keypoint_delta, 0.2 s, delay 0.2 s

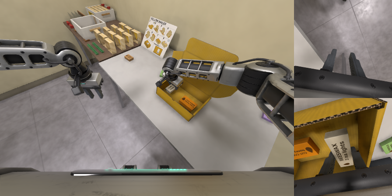R 172 476 437, 31 91 26, -64 0 77, 40. L -241 379 286, 0 100 0, -100 0 0, 34. Base. Head 0 54. Camera 540, 0 81 58, 100 0 0

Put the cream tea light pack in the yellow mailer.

R501540499495500505503500495 L500500500 B500500500
